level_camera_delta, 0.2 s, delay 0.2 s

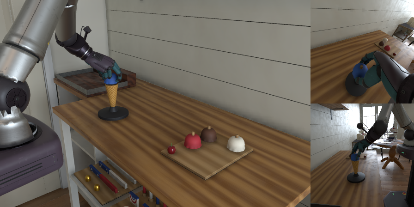R -185 326 1128, 14 89 43, 95 -1 -30, 45, tips 16 16 124, 24 76 125, 7 77 125, -11 43 55, -22 42 50. Camera 493, 0 36 93, 100 1 0

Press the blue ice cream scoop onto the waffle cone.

R499511499500500500485t505548481i497475493m499475491r500500500l501499501
